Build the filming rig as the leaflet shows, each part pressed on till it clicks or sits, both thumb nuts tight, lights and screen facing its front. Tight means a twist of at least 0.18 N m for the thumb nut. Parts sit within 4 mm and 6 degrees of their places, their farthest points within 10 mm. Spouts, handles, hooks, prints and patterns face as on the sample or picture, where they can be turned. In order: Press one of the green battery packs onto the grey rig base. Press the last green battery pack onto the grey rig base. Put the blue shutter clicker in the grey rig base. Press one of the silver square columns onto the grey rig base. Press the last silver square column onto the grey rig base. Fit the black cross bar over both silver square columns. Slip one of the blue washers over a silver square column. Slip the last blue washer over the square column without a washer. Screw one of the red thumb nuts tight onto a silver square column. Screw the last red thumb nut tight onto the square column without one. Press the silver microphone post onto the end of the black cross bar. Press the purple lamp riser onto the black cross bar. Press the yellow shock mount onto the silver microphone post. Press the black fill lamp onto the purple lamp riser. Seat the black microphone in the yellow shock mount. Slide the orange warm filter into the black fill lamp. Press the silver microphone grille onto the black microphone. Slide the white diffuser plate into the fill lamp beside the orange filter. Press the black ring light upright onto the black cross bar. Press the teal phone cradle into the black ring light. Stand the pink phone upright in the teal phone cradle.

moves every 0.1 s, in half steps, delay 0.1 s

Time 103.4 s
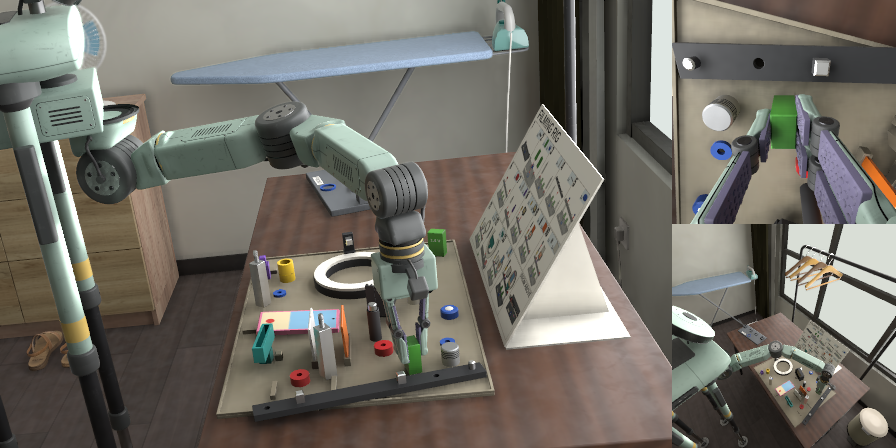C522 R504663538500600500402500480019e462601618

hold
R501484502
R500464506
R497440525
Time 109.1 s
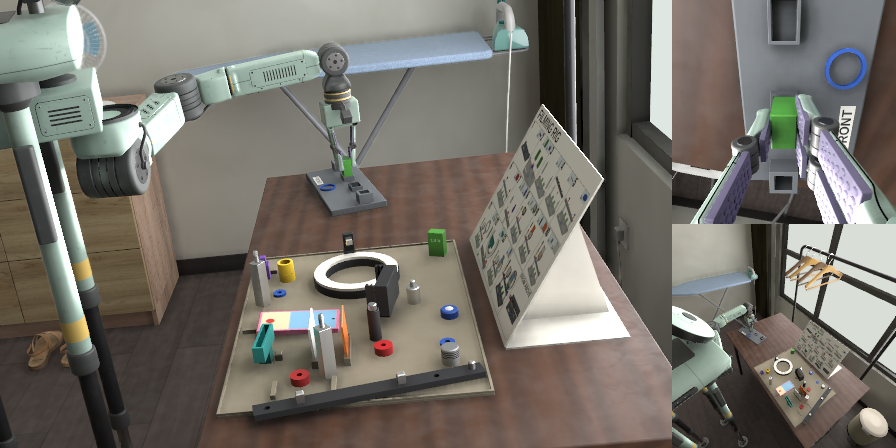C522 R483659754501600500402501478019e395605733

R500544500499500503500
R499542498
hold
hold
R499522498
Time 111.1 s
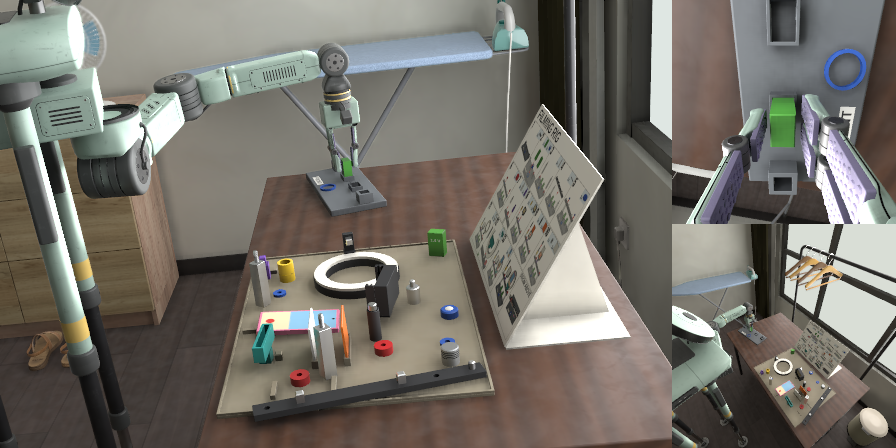C522 R483659754501600500402501478030e394605733

R508434482500496500500
R514432458500492500500
R525440431500486500500
R532458411500482500500
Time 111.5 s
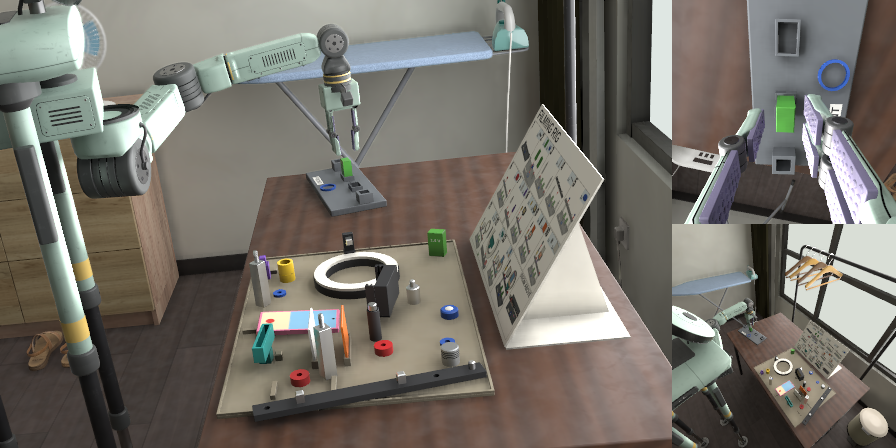C522 R484646750501600500403501475034e396599732

R538472402500480500500
R537482400498480501500
R536490398498480501500
R536496398498480501500
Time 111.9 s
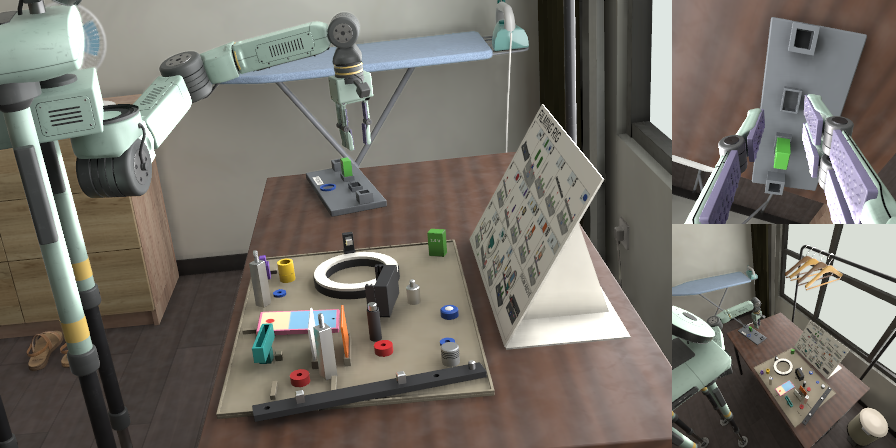C522 R492639729501600501408501461034e402593729

R537498400500480500500
R538502398500480500500
R537506400498480501500
R536508398498478501500
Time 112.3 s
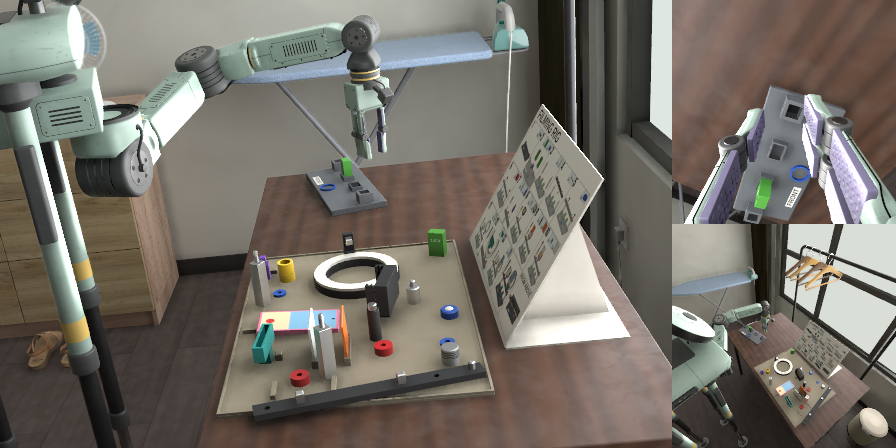C522 R500639706500600501415501447034e413591724

R536510398500478500500
R538510398499480498500
R536512398499480498500
R535516401498480501500
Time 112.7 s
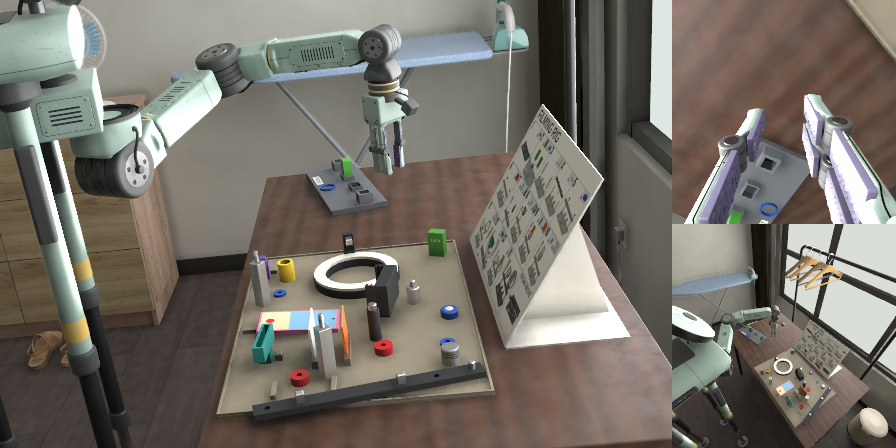C522 R509641684500600501425500434034e425590717

R538518398498480501500
R539520400499480498500
R535522401499480498500
R535524401500480500500
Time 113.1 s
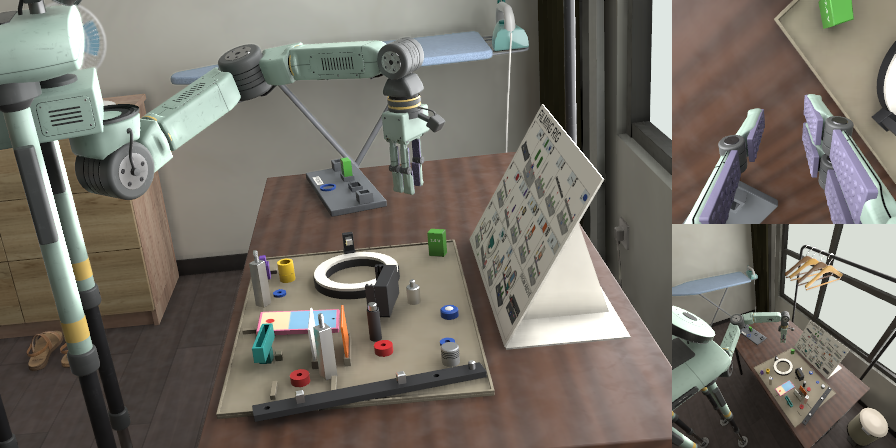C522 R517645662500600500436500423034e438590706

R535528405500480500500
R527528425499484498500
R516524451499490498500
R509516477
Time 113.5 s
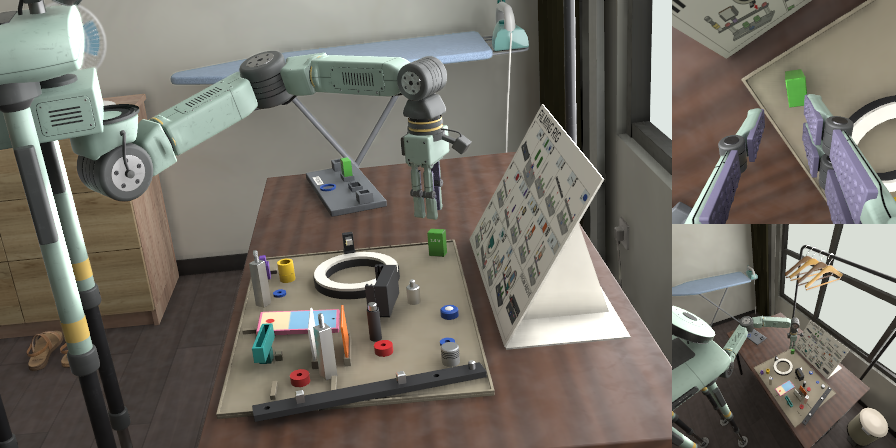C522 R524651641499600500448500415034e450593693

R503508492
hold
R500500500
hold
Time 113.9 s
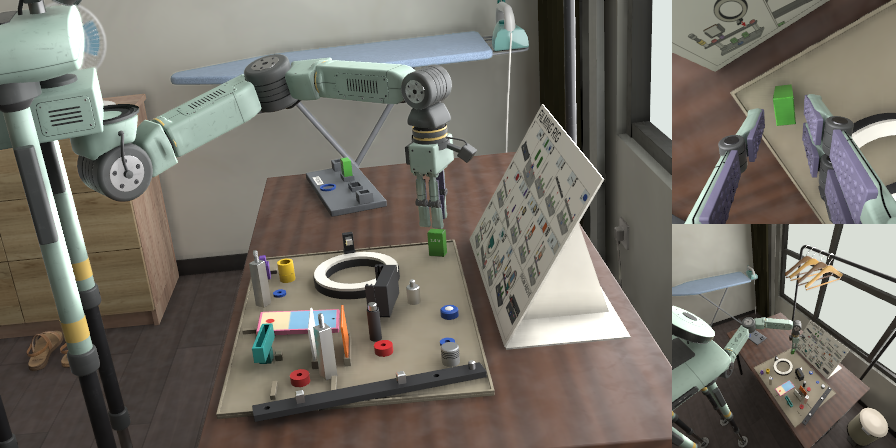C522 R525653638500600500449500414034e452594691

R500502500500498500500
R498504501500494500500
R498508501500490500500
R498514501500484500500
R498522501500486500500
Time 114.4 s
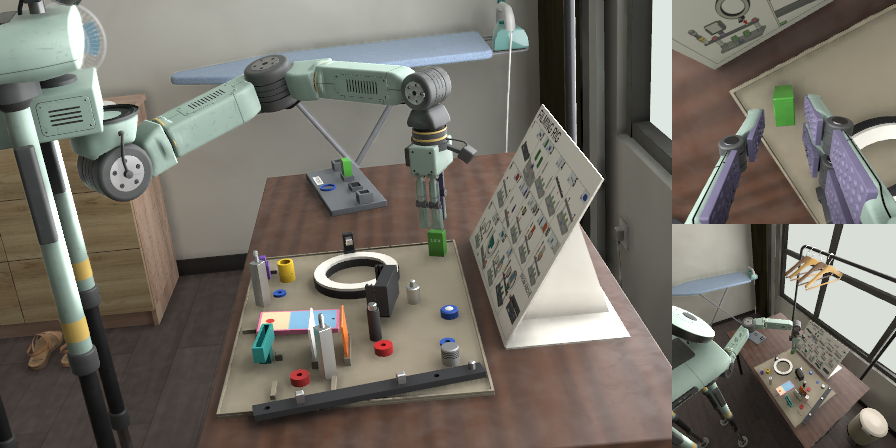C522 R525654638500600500453500412034e452594691

R500532500499492498500
R500536500
R500532500
R500522500
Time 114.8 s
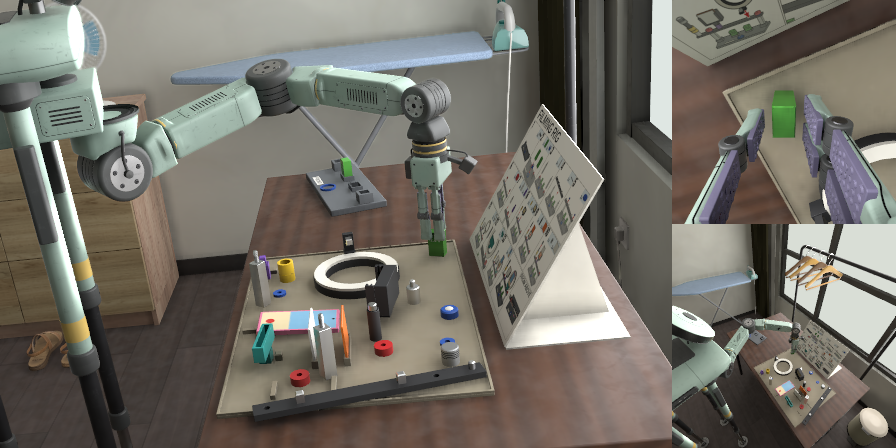C522 R525660638501600500459500409034e452597692

hold
hold
R500500500498500501476
hold
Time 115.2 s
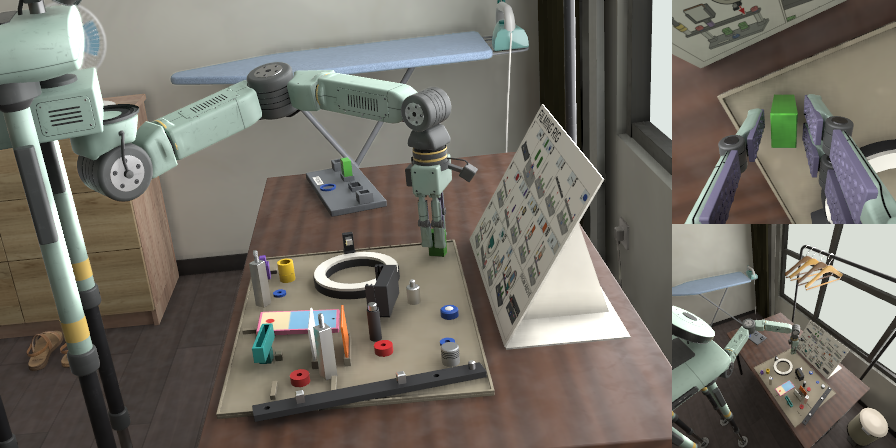C522 R525663638501600500459500409034e452598693

hold
hold
hold
hold
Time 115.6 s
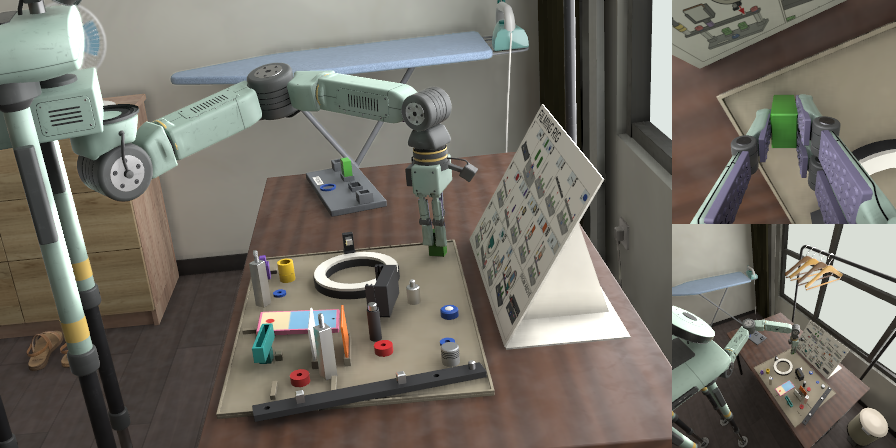C522 R525663638500600499459499409020e452598693

hold
hold
hold
hold
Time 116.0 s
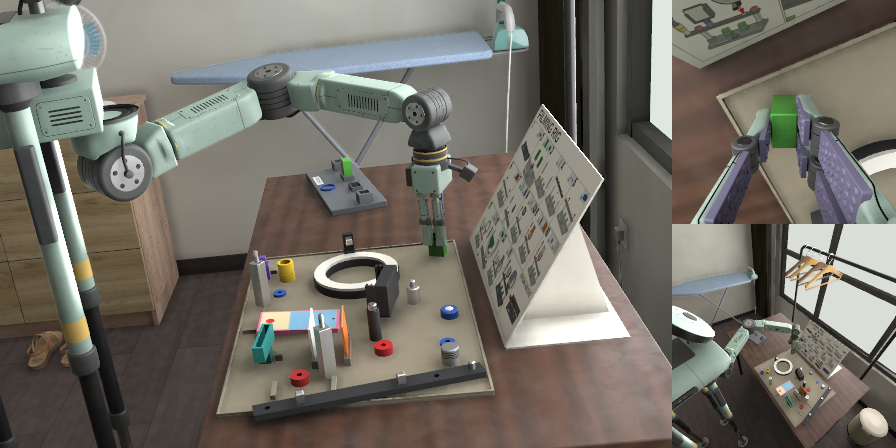C522 R525663638500600499459499409019e452598693

R497484503
R494466513502502499500
R485456540502510499500
R476456565501518502500
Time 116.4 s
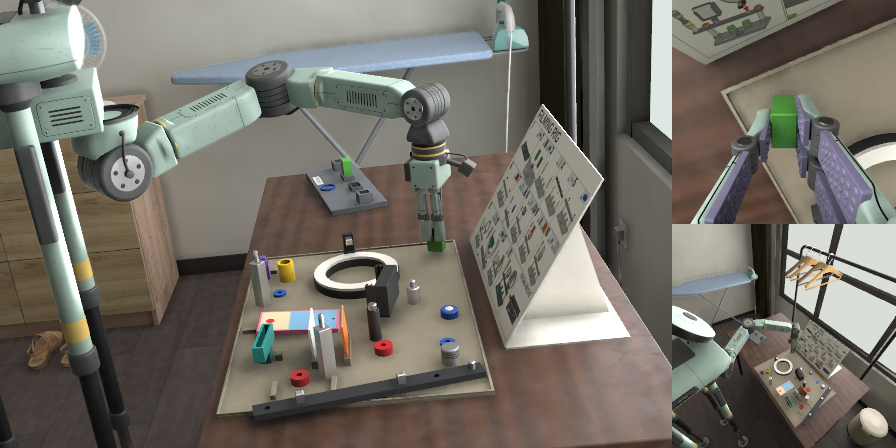C522 R524660640501600500459500409019e451596694

R468462585499524503500
R464470597498528501500
R462480602500528500500e439502564
R461486599501528502500
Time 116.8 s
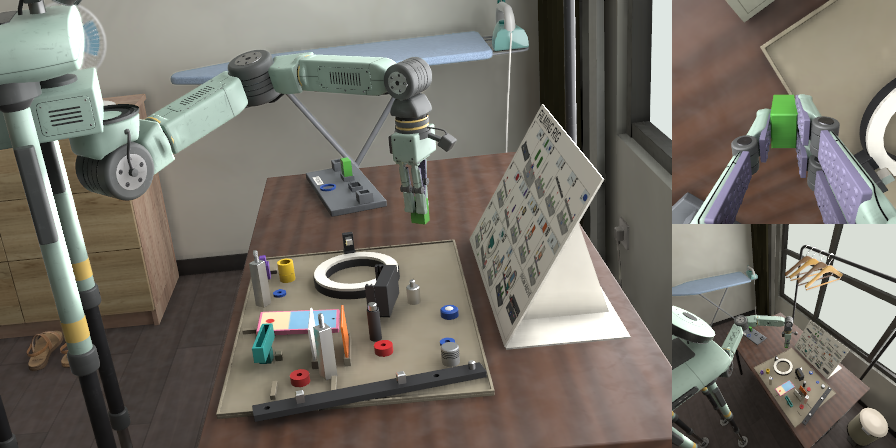C522 R517651657501600499444500417019e440592706

R461488599501528502500
R461490600501528502500
R461494600500528500500
R462498602502528499500
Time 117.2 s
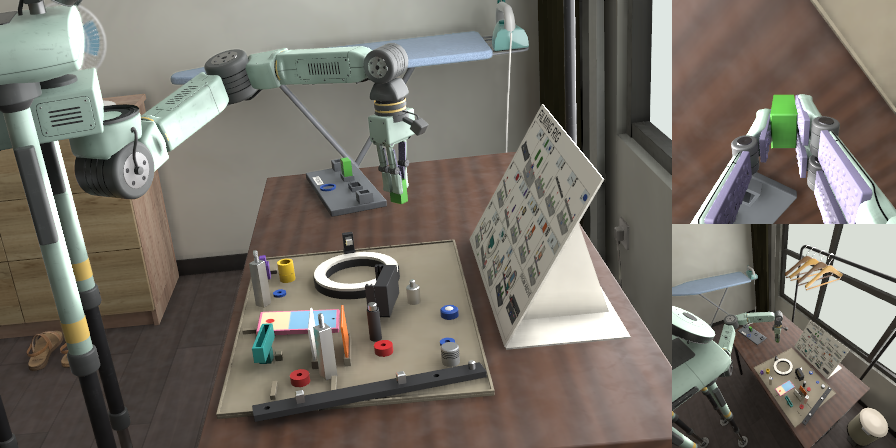C522 R509648679500600499427500431019e426593717

R461498600502528499500
R461498600501528502500
R460502603501528502500
R462506602500528500500
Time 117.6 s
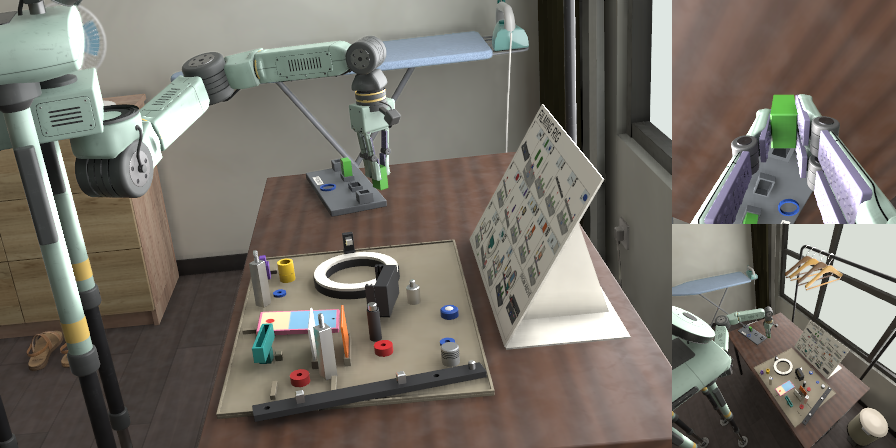C522 R500648702500600499414500448019e413595725

R462508602500528500500
R461510600501528502500
R465514588503526501500
R472518573502522499500
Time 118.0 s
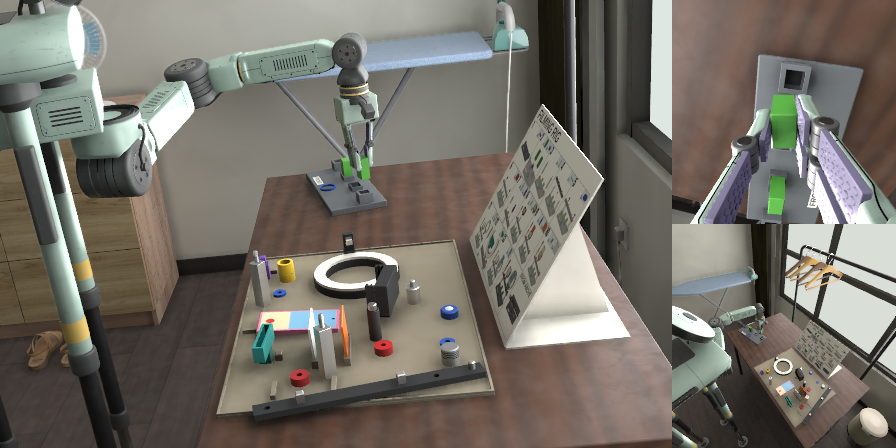C522 R491650724500600499405500468019e402598730

R483522545502512499500
R493522520500504500500
R498514505
hold
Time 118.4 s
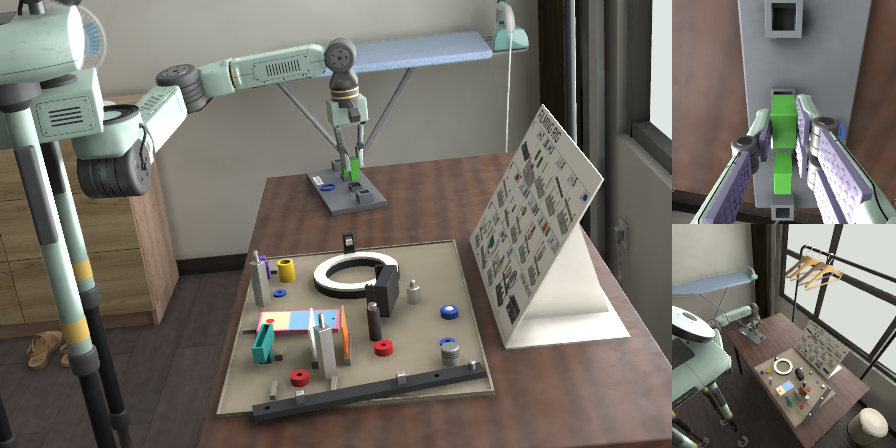C522 R487654735500600499402500478019e397601732

hold
R502506499
R502514499
R502518499
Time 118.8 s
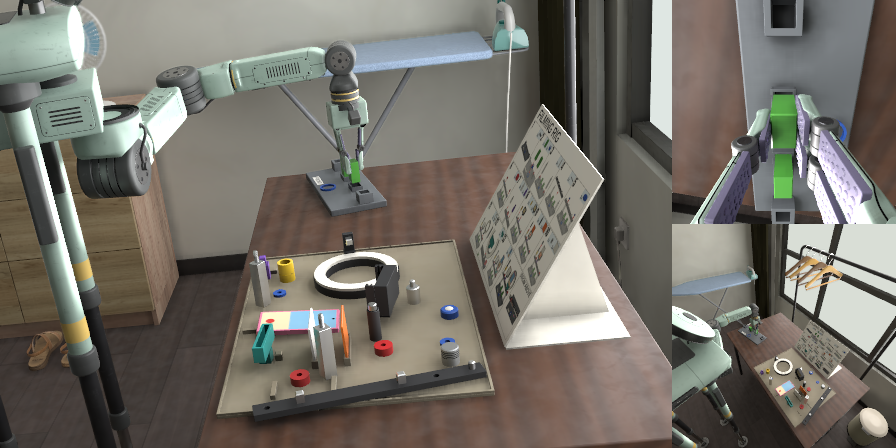C522 R487656735500600499402500478019e397601732

R500516500502500499500
R500518500
R500524500
R502528499
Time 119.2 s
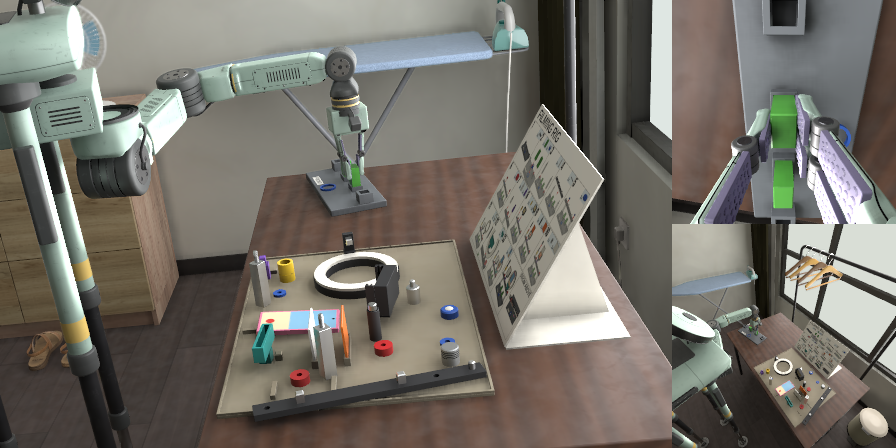C522 R487659735500600500402501478019e397603732

R502534499
R502542499
R502548499
hold
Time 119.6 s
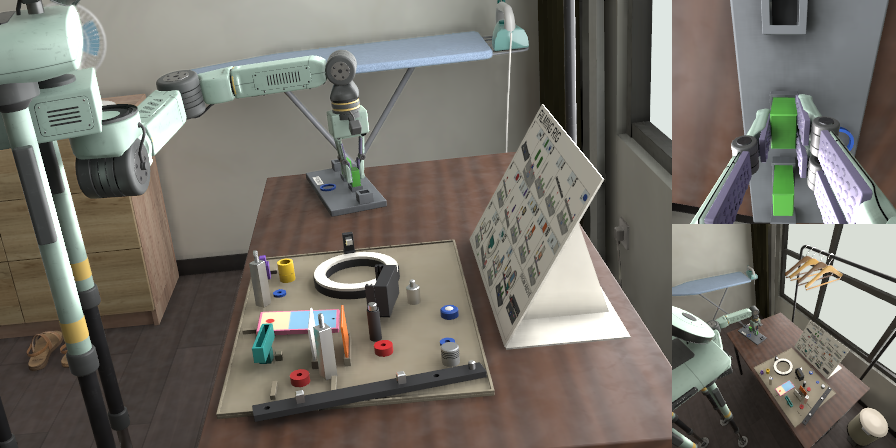C522 R487660735501600500403501478019e397604732

R502542499
hold
hold
R502522499
R502504499500500500500
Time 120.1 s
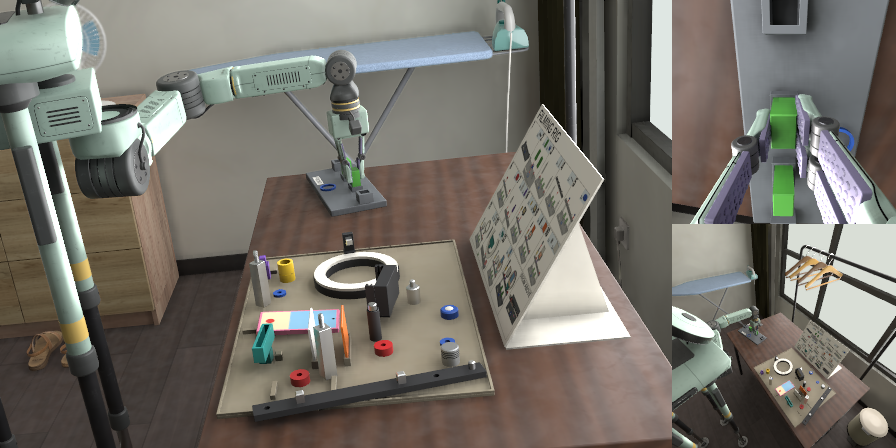C522 R487661735501600500403501478019e397604732

R501498497
R501494497
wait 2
R502494499500500500511
hold
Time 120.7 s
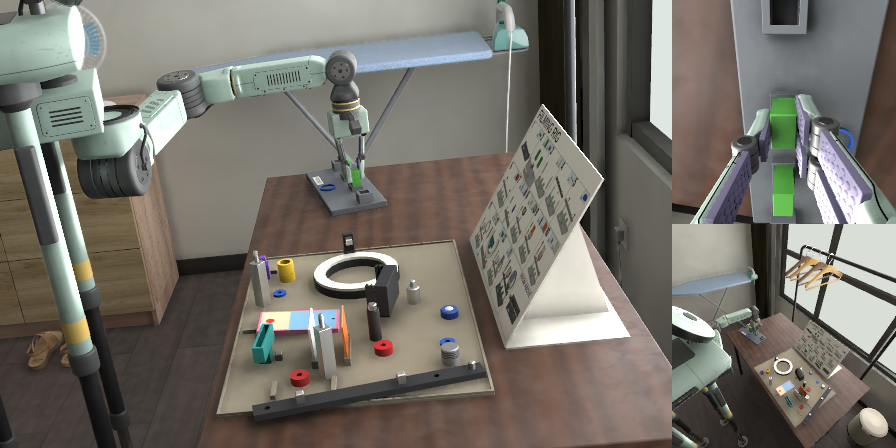C522 R487661735501600500403501478019e396604732

hold
hold
hold
hold
R498492501
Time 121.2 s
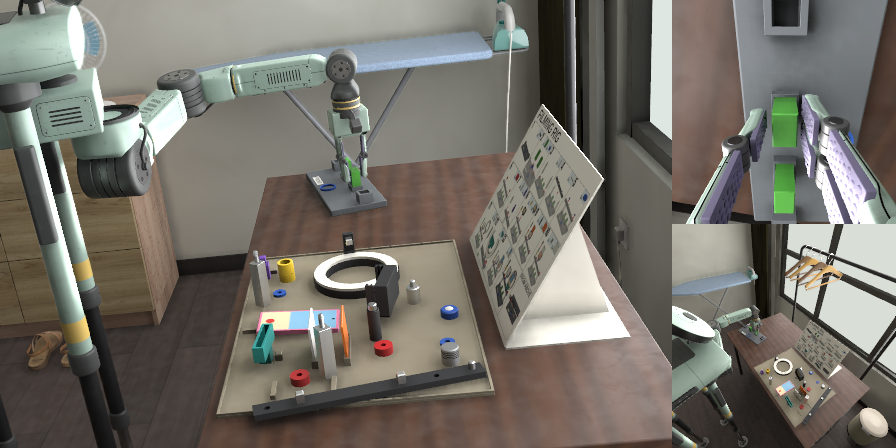C522 R487660735501600500403501478030e397603732

R500478500
R502458493
R504440481
R508438459500498500514
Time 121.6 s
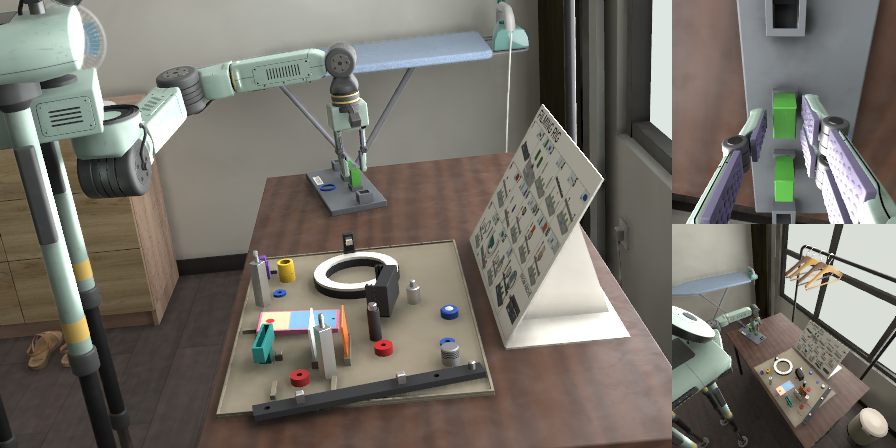C522 R488655734501600500403501478030e397601732

R515446432500494500500
R520460411500494500500
R522470402500494500500
R522480402498494501500
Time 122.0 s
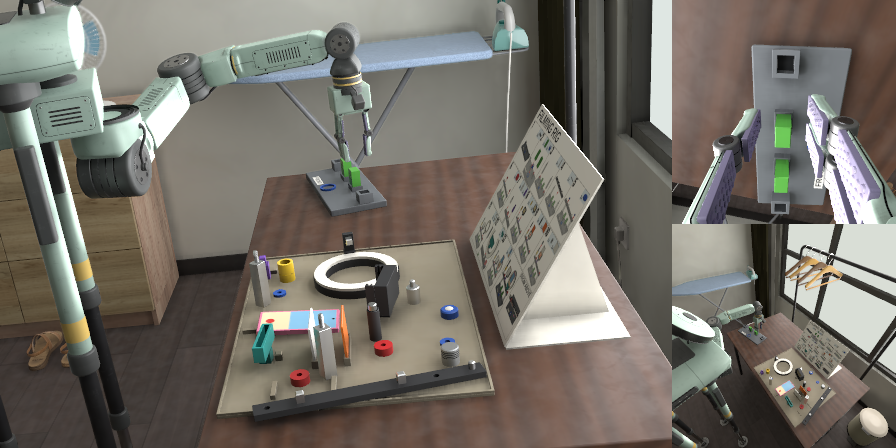C522 R490643721501600501403501475044e401594729

R523486397498494501500
R522492400500494500500
R523494397500492500500
R523496397498492501500
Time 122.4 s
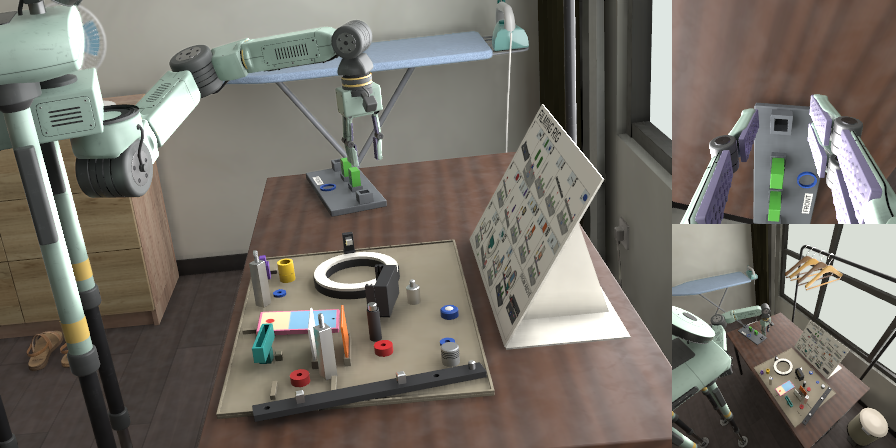C522 R495639698501600501405501470044e410590725

R522500400498494501500
R523502397500494500500
R523504397500494500500
R522506400497494499500
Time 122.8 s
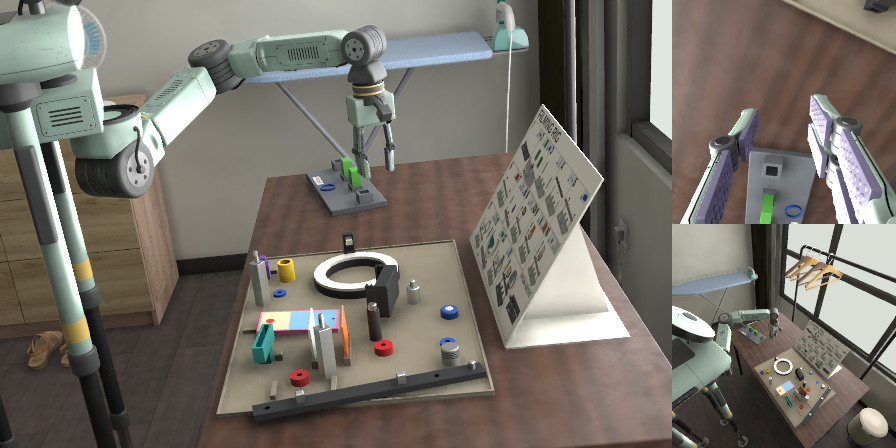C522 R500639676500600501406501465044e422588718

R522508400497494499500
R522508400500494500500
R523508399500494500500
R523512397500492500500
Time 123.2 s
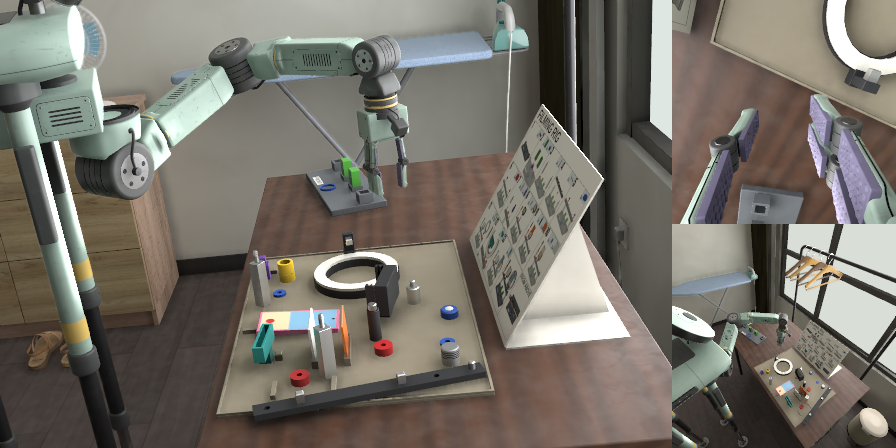C522 R505641653500600501408500460044e434586709

R523514397497492499500
R523514399497494499500
R522514402500494500500
R521516398500494500500
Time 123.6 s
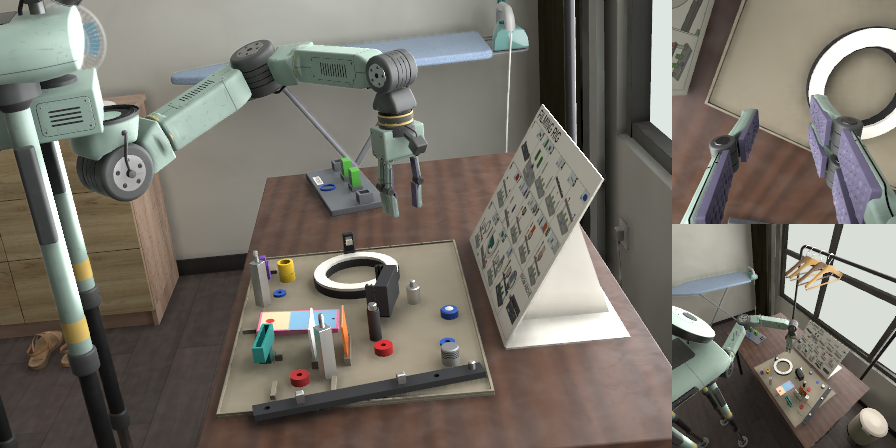C522 R510643631500600500411500455044e447587695

R521520398499494498500
R522522400499494498500
R522522402499494498500
R522524402499494498500
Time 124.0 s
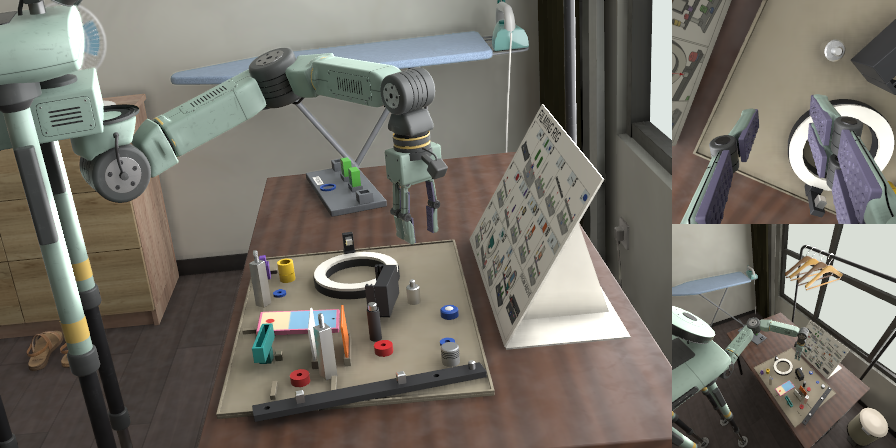C522 R515648608500600501413500451044e457589677

R522530402497494499500
R522536406497494499500
R520540413499494498500
R515540432500496500500
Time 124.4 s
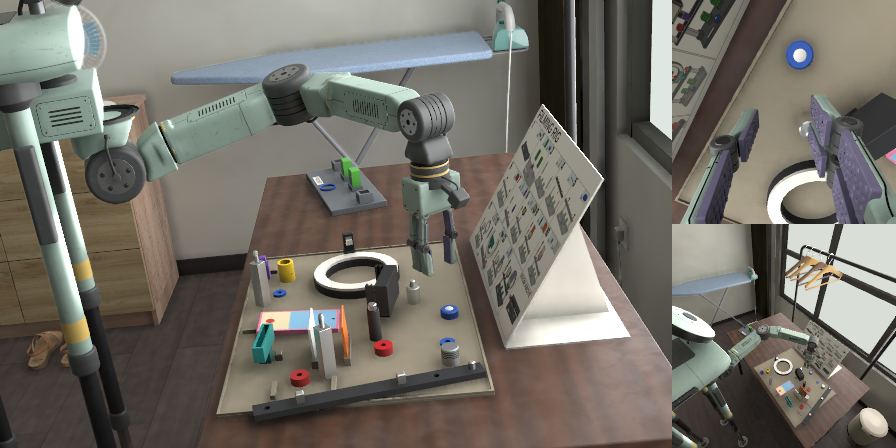C522 R520654587500600500415500447044e464594658

R509536462
R505526485499498498500
R502510495
hold
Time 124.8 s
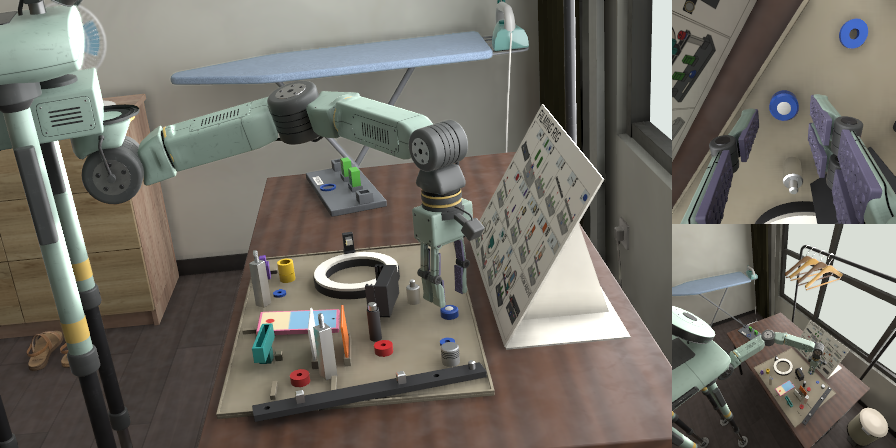C522 R522662577499600500417500445044e466599647

hold
hold
R501512502
R501526502
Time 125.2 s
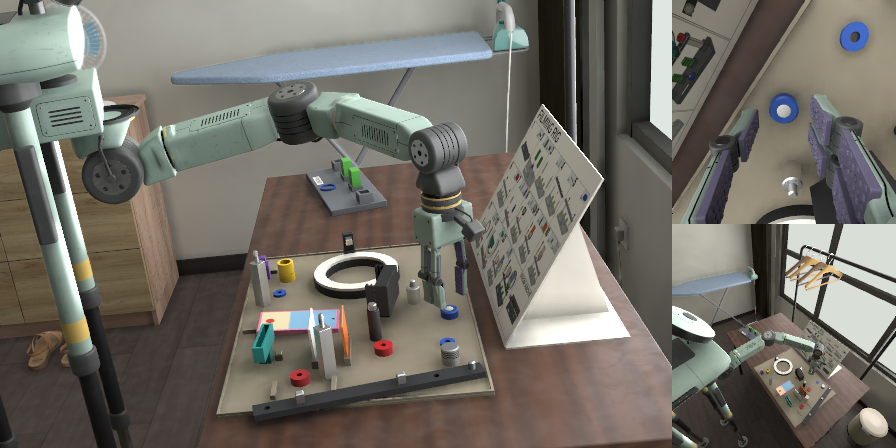C522 R522662576500600500417500445044e466599647

R501532502500502500500
R500528500
R500516500
hold
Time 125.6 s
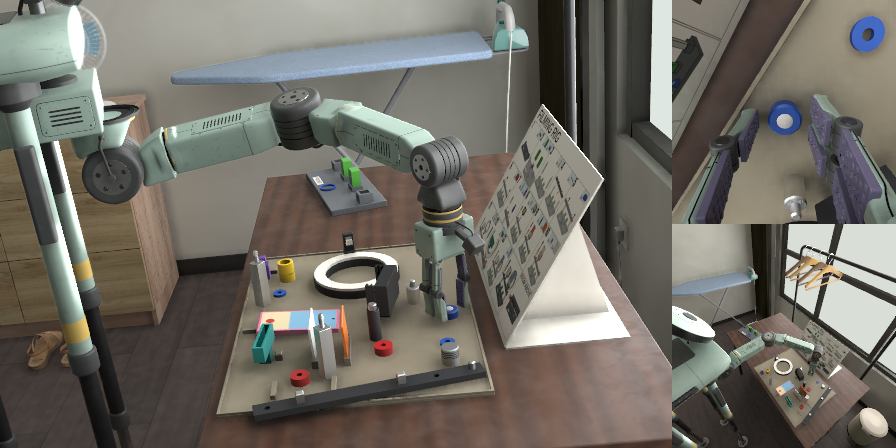C522 R522668577500600500416500445044e466602647

hold
R498500501500500500475
hold
hold
hold
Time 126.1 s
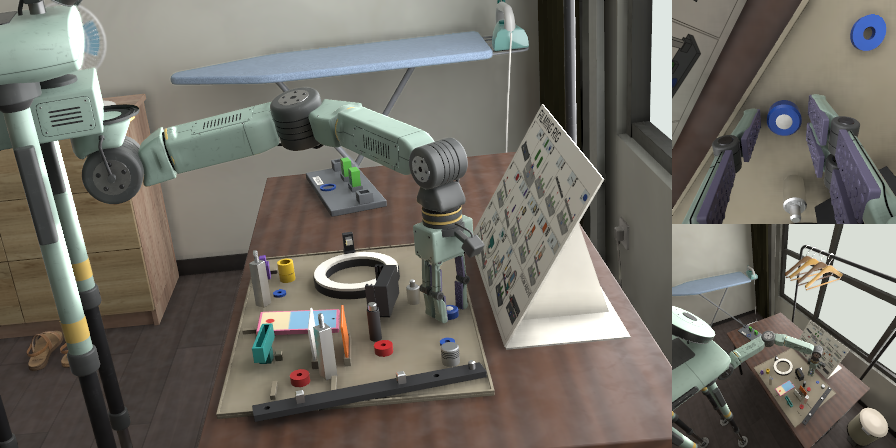C522 R522668577500600500416500445037e466602648

hold
hold
hold
hold
